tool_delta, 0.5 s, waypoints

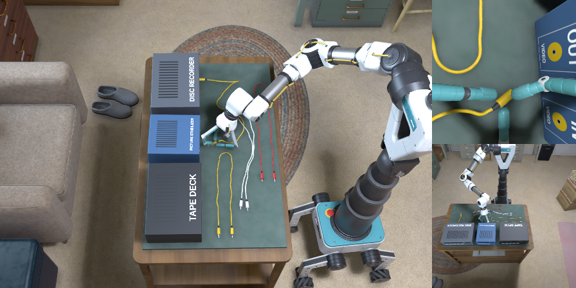R 24 1788 1028, -34 93 -16, -79 -19 59, 22, tips 0 -17 167, 15 9 166, -15 8 167. Base. Camera 1785, 2 86 50, 100 -2 0

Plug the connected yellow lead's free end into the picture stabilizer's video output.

R499500509500500500478t500507497i493496498m508496496 B500500500
